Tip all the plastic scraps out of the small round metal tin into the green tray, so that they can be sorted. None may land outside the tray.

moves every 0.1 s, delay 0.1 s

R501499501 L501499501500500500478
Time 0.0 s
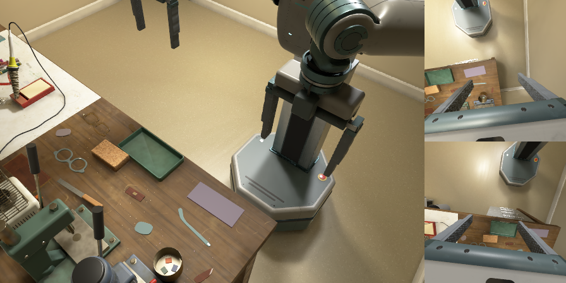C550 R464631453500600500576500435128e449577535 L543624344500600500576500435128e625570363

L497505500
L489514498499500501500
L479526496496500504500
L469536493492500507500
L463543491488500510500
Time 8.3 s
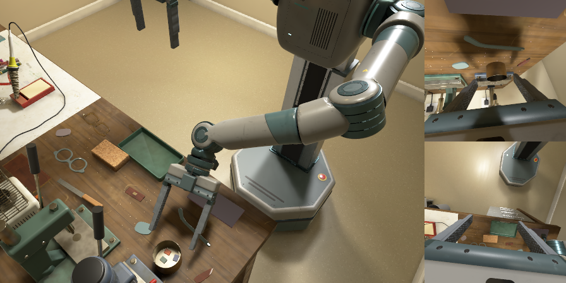C550 R464631453500600500576500435128e449577535 L477696329464560429589500455102e577617368

L490521475
L492515482
L495509488500500500500
L498504493
L500501497
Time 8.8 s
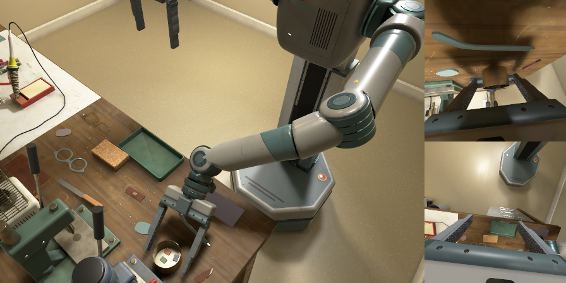C550 R463631453500600500576500435128e449577535 L473704319461557428588500452102e576626369

hold
L501499501500500500460
L501499501500500500460
L502499500500500500464
L502499500
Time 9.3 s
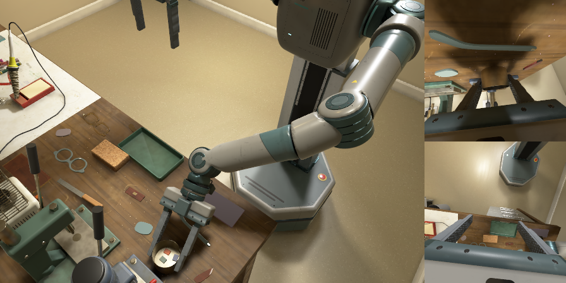C550 R464631453500600500576500435128e449577535 L472704319461557428588500452068e575626369

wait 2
L502489502500499500500
L502479504500498500500
L502468509500493501500
L502465516501487500500
L501467524504483499500
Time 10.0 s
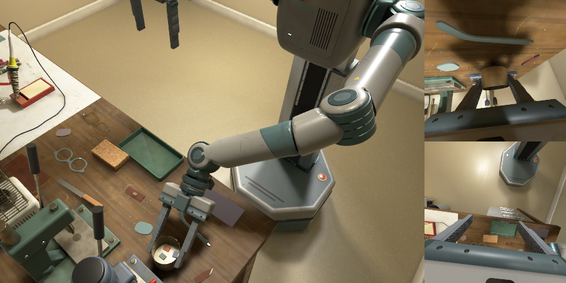C550 R464631453500600500576500435128e449577535 L473699320463557427589500455068e575623369

L501473530508482497500
L501480534512482496500
L502486537514483496500
L501489539515484497500
L501491541515484498500
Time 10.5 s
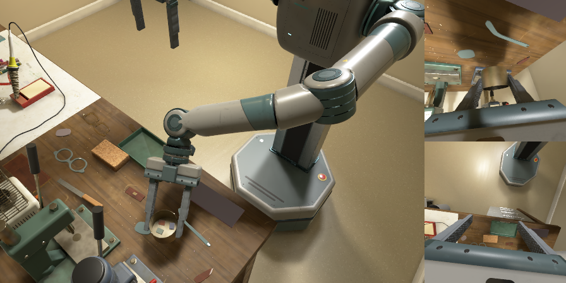C550 R463631453500600500576500435128e449577535 L473688333485568428598500480068e565616378

L500493543515484499500
L499495544515484500500
L498498545516484501500
L498499545516484501500
L498501545515484502500
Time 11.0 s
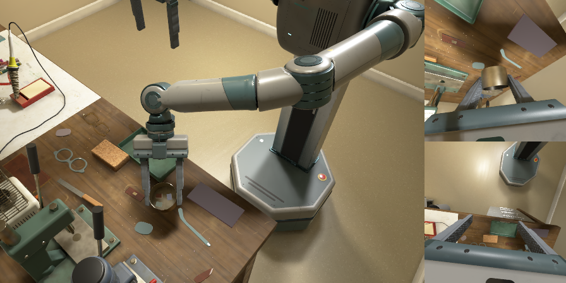C550 R464631453500600500576500435128e449577535 L472685352502583444600501504068e555615388

L498501544515484502500
L498503543515484503500
L498503542515484504500
L498504540514484505500
L497504539514484505500
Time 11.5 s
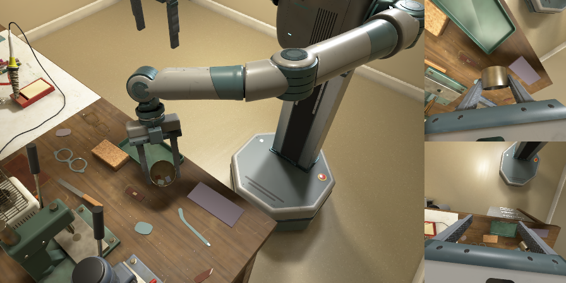C550 R464631453500600500576500435128e449577535 L470686369510593465596500527068e549617396

L497505536512486505500
L498506532509489504500
L500504522
L501501511502497501500
hold
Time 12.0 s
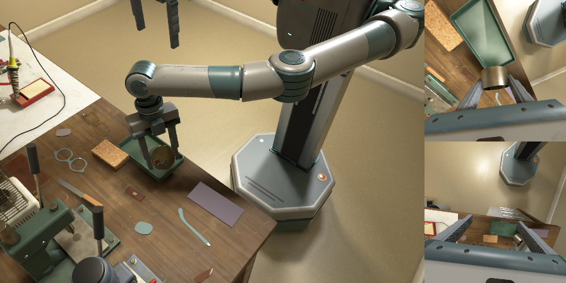C550 R464631453500600500576500435128e449577535 L468689385508598484589500546068e548620397

hold
hold
L498501505504497503500
L494503511508494505500
L490504516512491508500
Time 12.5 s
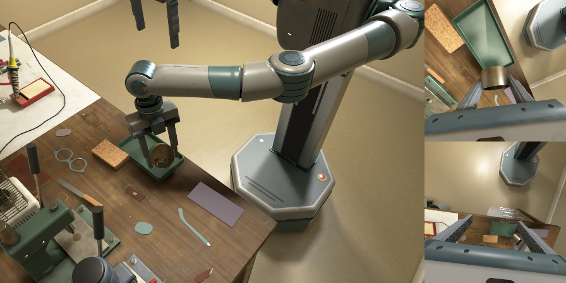C550 R464631453500600500576500435128e449577535 L467690388507599487587500550068e548620397

L486505520514489509500
L484506523515489511500
L482506524515489512500
L481505525515490513500
L481505525516490514500
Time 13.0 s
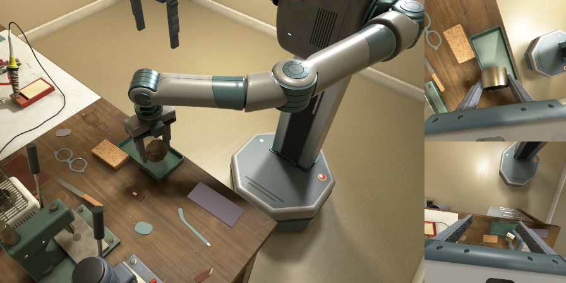C550 R464631453500600500576500435128e449577535 L459693397493599508578501563068e550625395

L480505524516491514500
L481505524516492515500
L481504523516493515500
L482504522515494516500
L484503519515495517500
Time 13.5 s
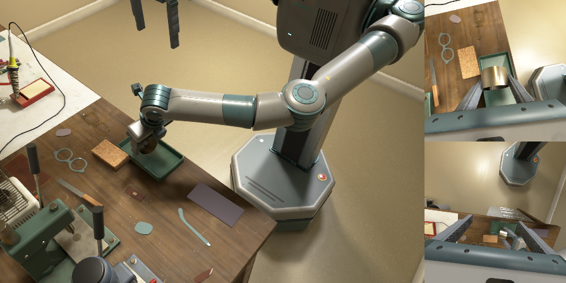C550 R464631453500600500576500435128e449577535 L450695407470591529569500573068e556634388

L486503517515497517500
L488502513515498517500
L491502510515499517500
L495501507515499517500
L499500502514499516500
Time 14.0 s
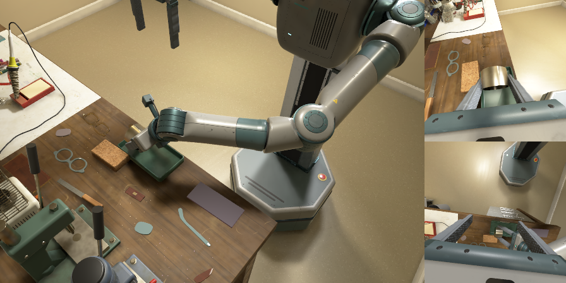C550 R464631453500600500576500435128e449577535 L444697414447571546566500575068e564649383

L502498500513499515500
L504498498512500514500
L504498499511500513500
L505497498511500513500
L505496498510500512500
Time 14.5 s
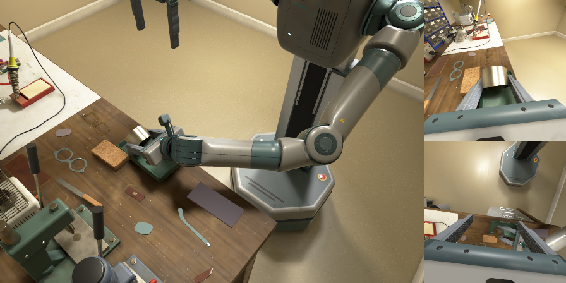C550 R464631453500600500576500435128e449577535 L444697413434549557565500576068e573665382

L505495498510500512500
L504493497510500512500
L504493498509500511500
L503494499
hold
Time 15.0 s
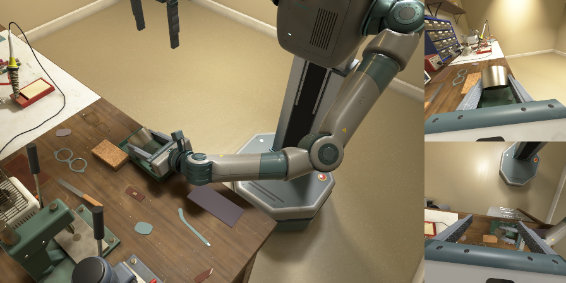C550 R464631453500600500576500435128e449577535 L445695412428529563565500576068e578677386

L502498500501500501500
hold
hold
L503489498496501499500
L504479496492502499500
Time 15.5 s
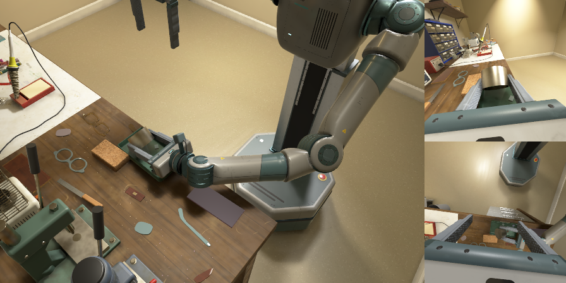C550 R464631453500600500576500435128e449577535 L445695412427526563565500576068e579678387

L505475492486504498500
L506478490482505497500
L507482486480506496500
L508485484479507496500
L509488481478507495500
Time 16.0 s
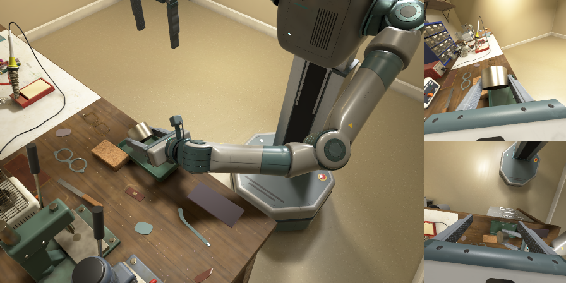C550 R464631453500600500576500435128e449577535 L447687408431541560570513570068e578666379

L509491478478506496500
L510492476478506496500
L511494474479506496500
L511496472478506496500
L512497470478506496500
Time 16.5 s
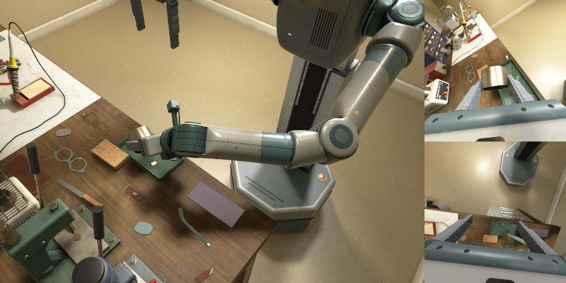C550 R464631453500600500576500435128e449577535 L451683397441565548578531554068e575650374

L512498468478506496500
L513499466479506496500
L513500464479507496500
L514500462478506496500
L514501461478506495500
